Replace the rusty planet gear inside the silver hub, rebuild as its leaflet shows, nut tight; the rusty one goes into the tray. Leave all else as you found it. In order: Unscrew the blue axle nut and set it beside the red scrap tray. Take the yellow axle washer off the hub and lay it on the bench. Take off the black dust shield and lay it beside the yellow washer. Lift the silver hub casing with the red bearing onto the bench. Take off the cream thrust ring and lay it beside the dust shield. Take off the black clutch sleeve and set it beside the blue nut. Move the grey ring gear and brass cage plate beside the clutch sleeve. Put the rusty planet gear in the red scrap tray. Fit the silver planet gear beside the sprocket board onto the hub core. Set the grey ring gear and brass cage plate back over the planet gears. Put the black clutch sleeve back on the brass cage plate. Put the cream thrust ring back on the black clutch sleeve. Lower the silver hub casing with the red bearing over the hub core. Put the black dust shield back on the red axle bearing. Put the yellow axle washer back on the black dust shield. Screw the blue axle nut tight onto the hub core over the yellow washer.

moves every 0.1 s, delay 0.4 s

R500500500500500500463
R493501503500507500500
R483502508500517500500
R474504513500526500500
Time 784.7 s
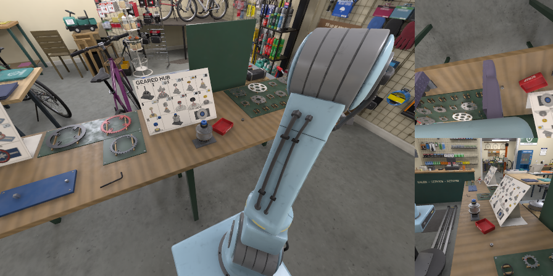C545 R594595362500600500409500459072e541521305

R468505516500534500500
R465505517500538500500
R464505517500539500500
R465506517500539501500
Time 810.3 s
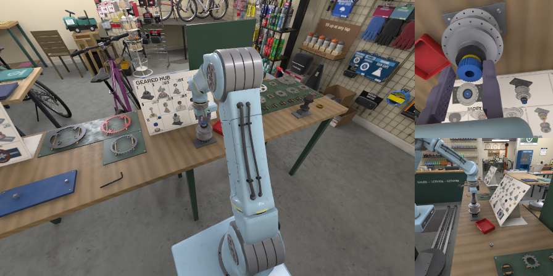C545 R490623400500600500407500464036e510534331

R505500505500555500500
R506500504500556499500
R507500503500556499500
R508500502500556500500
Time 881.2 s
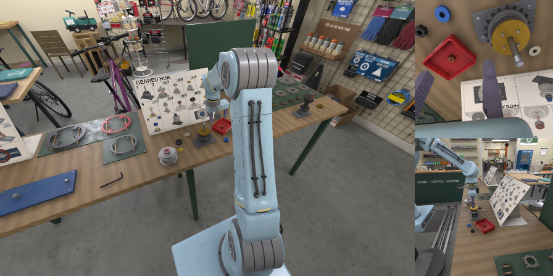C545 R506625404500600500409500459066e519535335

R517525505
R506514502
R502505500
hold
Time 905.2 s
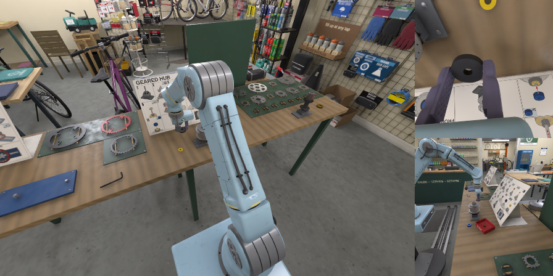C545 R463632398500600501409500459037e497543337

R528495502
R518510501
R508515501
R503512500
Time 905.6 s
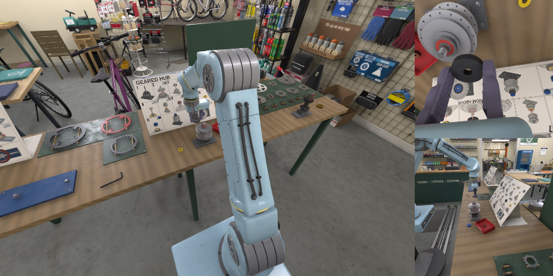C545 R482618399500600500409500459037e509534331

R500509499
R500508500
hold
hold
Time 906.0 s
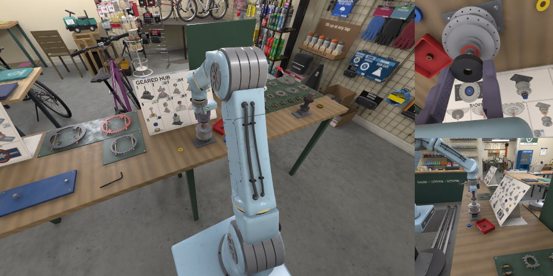C545 R489621399500600500409500458037e512533331

hold
hold
R500505499500492500500
R501508497500484500500
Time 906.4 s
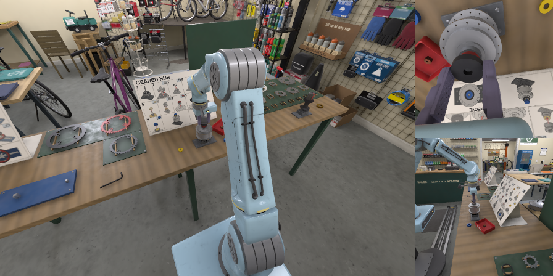C545 R489623399500600500409500458037e512534332

R502507497500482500500
R502504498500482500500
R501504498500482500500
R502504498500484500500
R501502499500490500500
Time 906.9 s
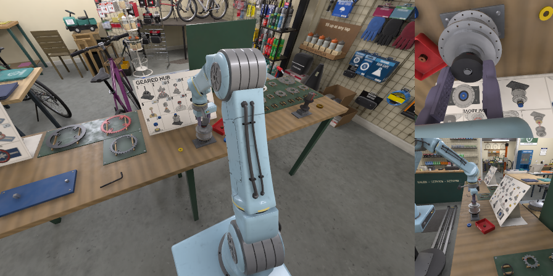C545 R489625399500600500415500448037e513535332

hold
hold
R500500499500500501510
R499499499500500501508
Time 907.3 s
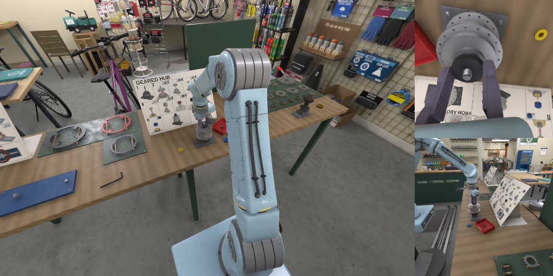C545 R490627398500600500432500427037e515535333

R499493499500500500500
R498485499
R495476498500501500500
R489473496500504500500
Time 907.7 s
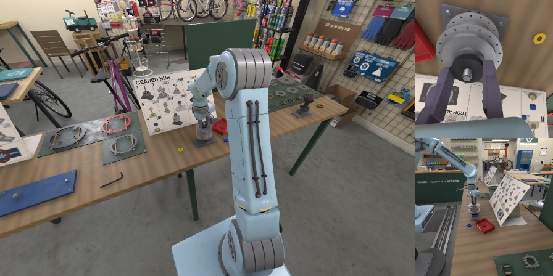C545 R490627398500600500434500425037e516535333

R477483491500509500500
R465499485500514500500
R458515483500516500500
R456525482500517500500
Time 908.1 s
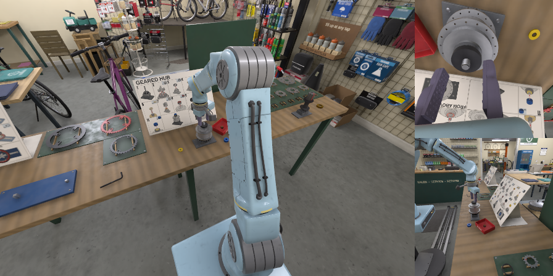C545 R489621397500600500433500425045e516533330

R461535483499516499500
R468543486499513500500
R478550490500509500500
R486551493500506500500
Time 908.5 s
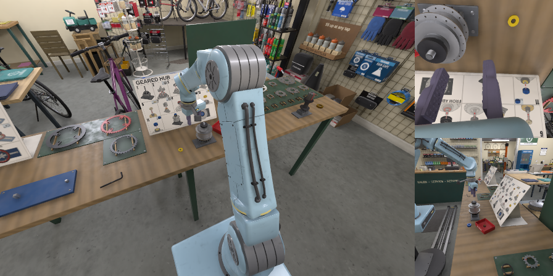C545 R475619392500600500421500439045e509532327

R493542496500503500500
R497530499
R499515499
hold
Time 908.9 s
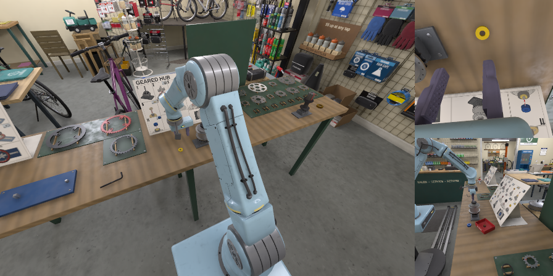C545 R461638385500600500410500456045e497538332

hold
hold
R500509501500500500487
R501517501
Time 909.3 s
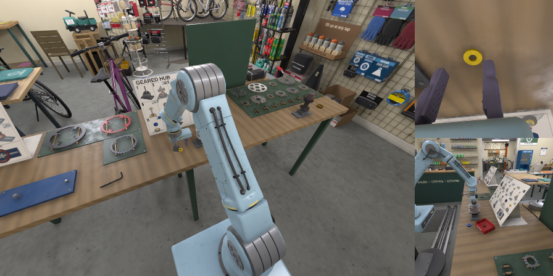C545 R459651384500600500409500458045e493544337

R501513501
R500504500
hold
hold
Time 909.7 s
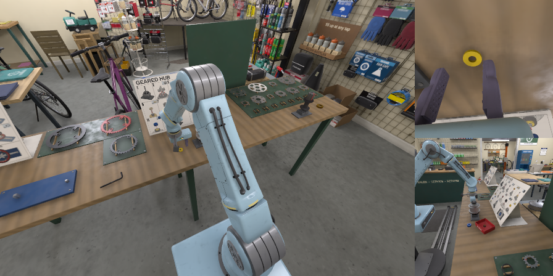C545 R459653385500600500409500458044e492545338

hold
hold
R502500501500500500468
R503500501
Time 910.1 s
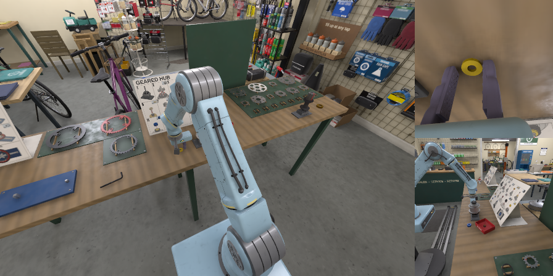C545 R459656385500600500409500458032e491547339

hold
hold
hold
R500487501
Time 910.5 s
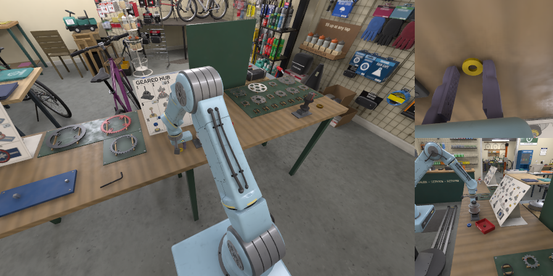C545 R460656385500600500409500458027e492547339

R502473501
R507460503
R513452507
R523450512
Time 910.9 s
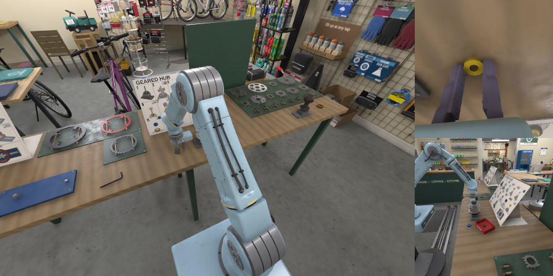C545 R460656385500600499409500458023e492547339

R530455515500500500500
R536462519
R540466520
R539472519
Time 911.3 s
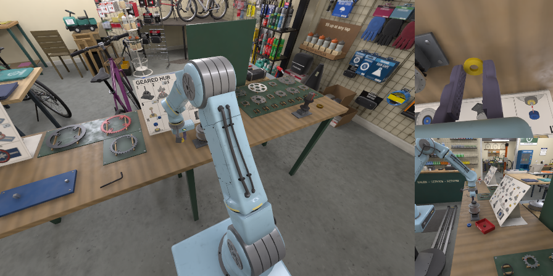C545 R464637387500600500409500458023e498539333

R535479518
R525495513
R516510508
R507515504
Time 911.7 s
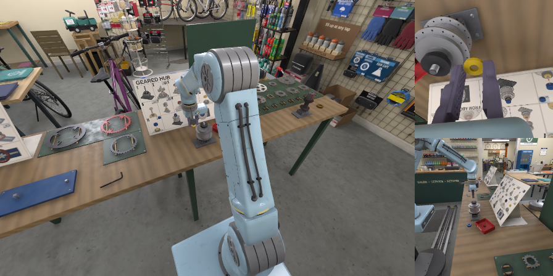C545 R481620395500600500409500458023e508533329

R502512501
R500509500
R500508500
hold
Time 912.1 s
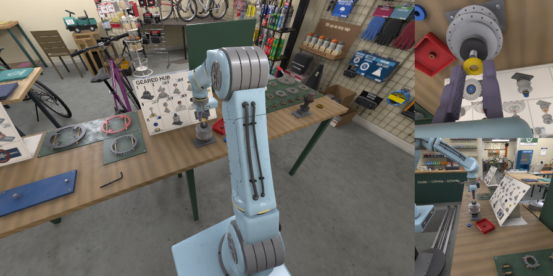C545 R490620400500600500409500458023e513533330

hold
hold
R500504500
R500507500
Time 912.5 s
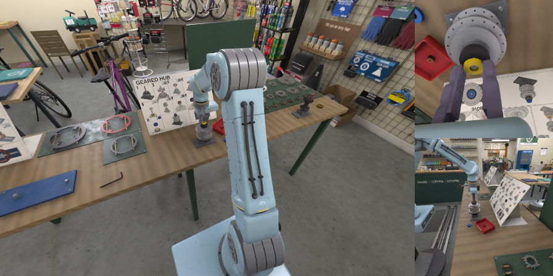C545 R491623400500600500409500458023e513534332

hold
R500502500
hold
hold
R499501500500500500513
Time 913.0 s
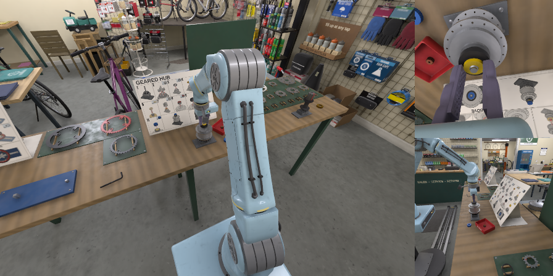C545 R491625400500600500409500458023e513535333

R498499499
R498491499
R501482500
R510478500
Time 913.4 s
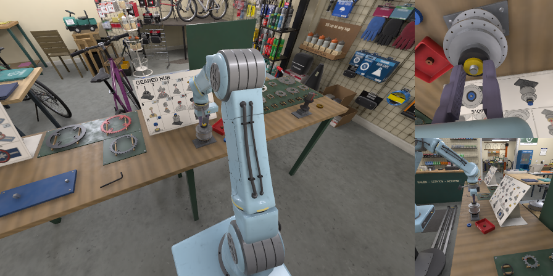C545 R491625400500600500409500458023e512535333

R521480501
R536495502
R548513503
R548531502
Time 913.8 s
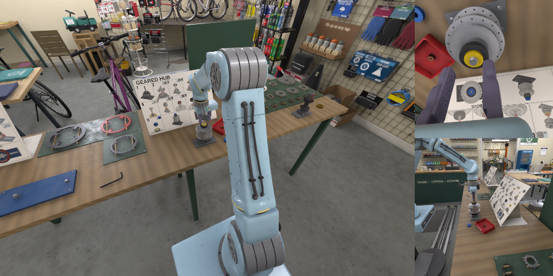C545 R491620400500600500409500458036e513534331

R541542502
R530551501
R519553501
R510546500
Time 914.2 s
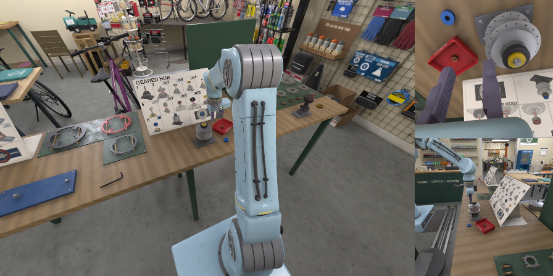C545 R508621401500600500409500458036e519532330

R504534500
R501517499
hold
hold
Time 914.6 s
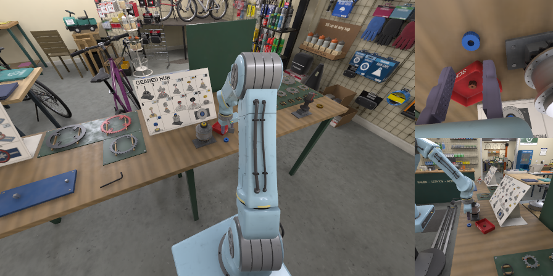C545 R519643401500600500409500458036e524538339

hold
R500508501
R500515501
R500516500
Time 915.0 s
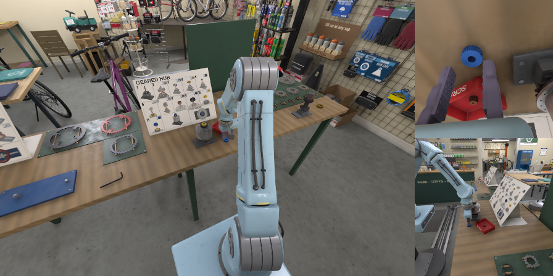C545 R520649401500600500409500458036e525542343

R500512499
R500507500
hold
hold
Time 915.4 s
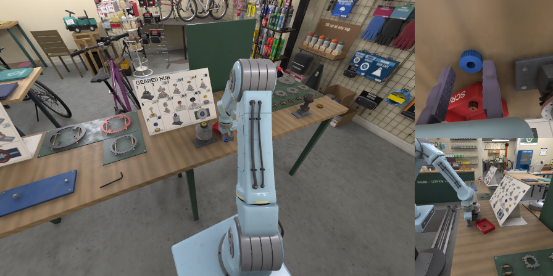C545 R520654401500600500409500458036e525544345

hold
R501500500500500500464
R502500501
hold
hold
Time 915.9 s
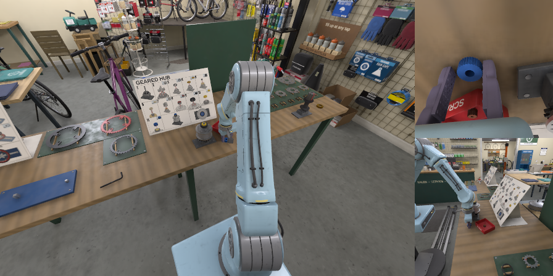C545 R520656401500600500409500458036e524546347

hold
R500488500
R499474500500497500500
R496459499500488500500
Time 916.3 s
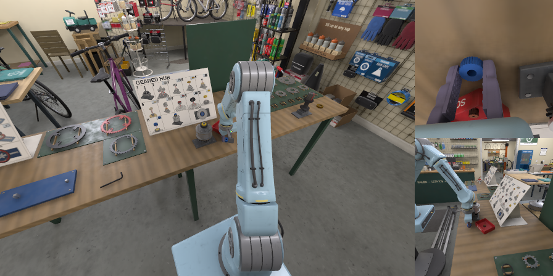C545 R520656402500600500409500458027e525546347

R492452498500478500500
R487455496500465501500
R484463495500454501500
R484474496500450500500
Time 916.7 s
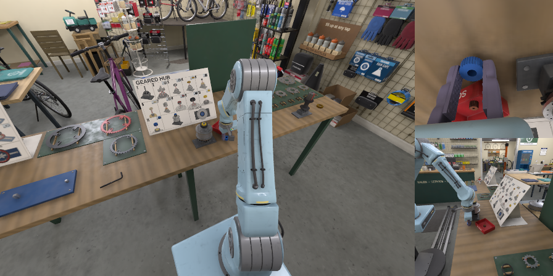C545 R520651402500600500410500457026e525543344

R485482496500450500500
R485485497500450501500
R485485499500449501500
R485485500500448500500
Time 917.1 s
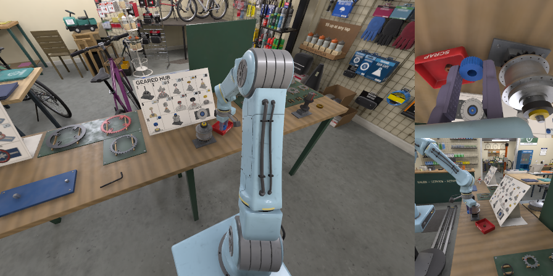C545 R515632400500600500442500418026e528535334

R485486501500450500500
R484486502500450501500
R484486502500450501500
R484490503501453501500
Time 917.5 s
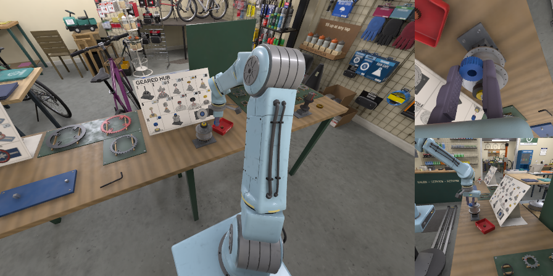C545 R508624399500600500516500401026e531533332

R485497503501459500500
R490509502500473500500
R495517501499486500500
R499512500500495500500
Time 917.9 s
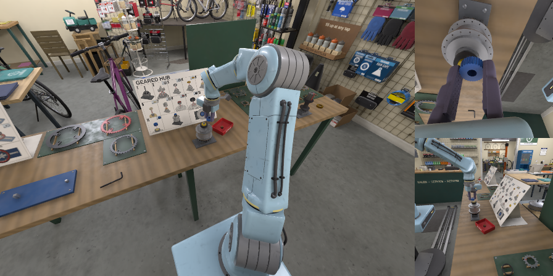C545 R501618399500600500580500440026e533534333

R499504500
hold
hold
R500504501
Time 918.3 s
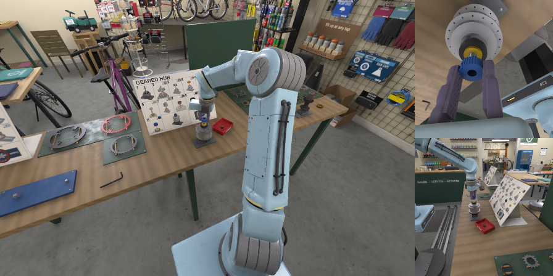C545 R497620400500600500598500480026e534537337

R500506500500502500500
R500505499500511500500
R499502498500523500500
R498501497500537500500e494497497
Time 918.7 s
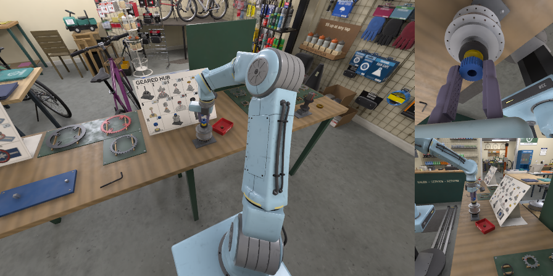C545 R496621400500600500598500481026e534537337

R497501497500548500500
R496501497500553500500
R495501498500552500500
R495501499499553500500
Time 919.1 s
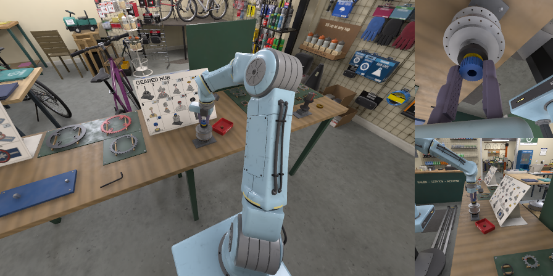C545 R496623400500600500591500458026e532536337

R494501500499553500500
R494501501499553499500
R494501502499555499500
R495501503499554500500
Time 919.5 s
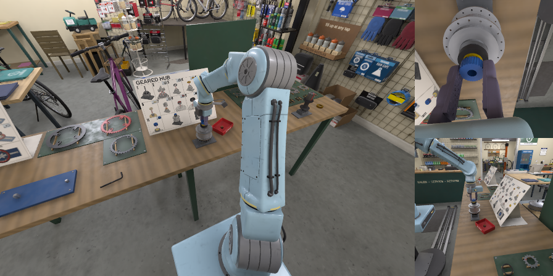C545 R495623398500600500543500410026e527535334

R495501504499556500500
R496501505499555500500
R497501506499555500500
R499501506499555500500
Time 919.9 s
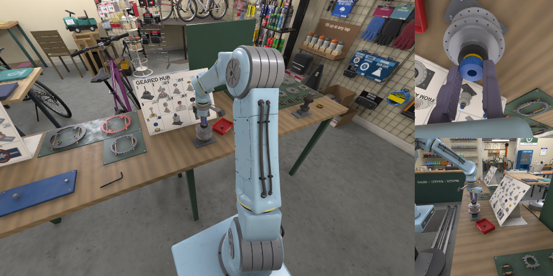C545 R492623398500600500454500411026e518534332

R500501507499555500500
R501501506499555500500
R502501506499555500500
R503501506499555500500
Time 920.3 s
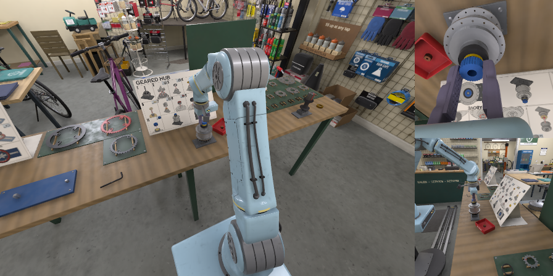C545 R490623400500600501407500464026e513534332

R504501505499555500500
R505501504500554500500
R505501503500554500500
R506501502500555500500e489503499
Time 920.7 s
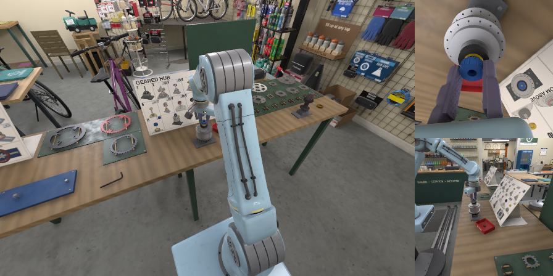C545 R490623403500600500411500546026e506536332

R506500500500554500500
R506500499499555500500
R505500498499555500500
R504499497500554500500
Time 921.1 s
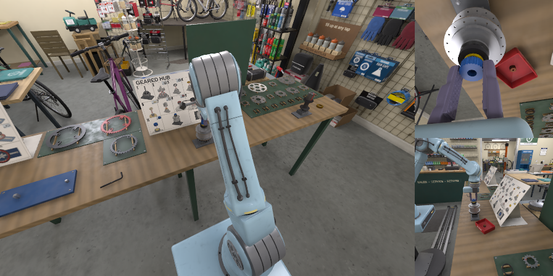C545 R492623404500600500475500597026e500537331

R504499496500555500500
R503498495500556500500
R502498495500555500500
R501497496500546500500
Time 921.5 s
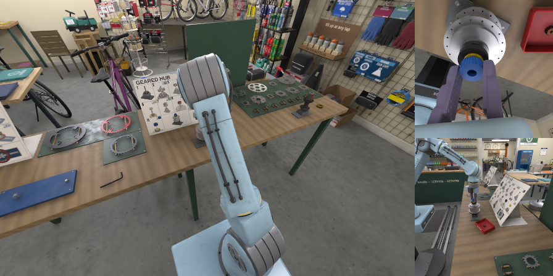C545 R495623404500600500554500584026e494538330

R500497497500535500500
R500497499500521500500
R500497500
hold
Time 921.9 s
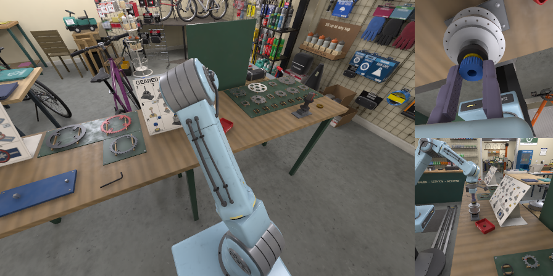C545 R496623401500600500599500516026e486540327

hold
R502499501500500500510
R503500501500498500500
R502501501500488500500
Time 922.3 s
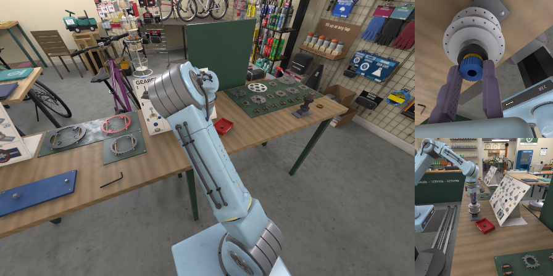C545 R496623400500600500598500481026e481542326

R501501502500476500500
R500500505500462500500
R498500507499450500500
R497500507500445500500
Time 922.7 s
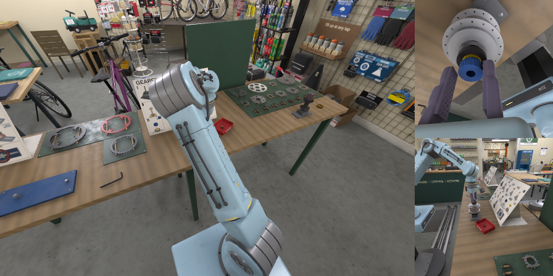C545 R497623401500600500598500482037e481542326

R496500507500445501500
R495500505500446500500
R494500504500446500500
R492500502500445500500
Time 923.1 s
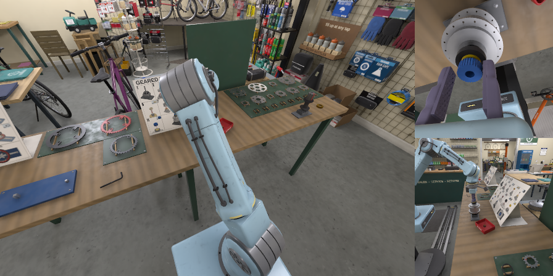C545 R497623402500600500593500535036e488540328

R492500502500445500500
R492500500500445500500
R493500498500446500500
R494500496500445500500
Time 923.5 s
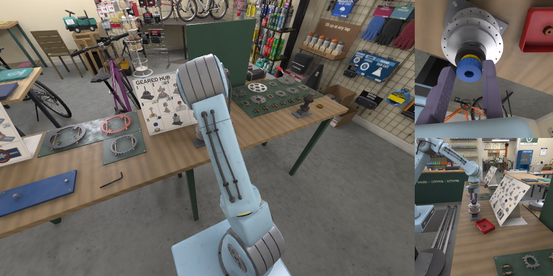C545 R494623405500600500527500596036e497538331

R495500495500445500500
R496500494500446500500
R496499493500446500500
R498499493500446500500
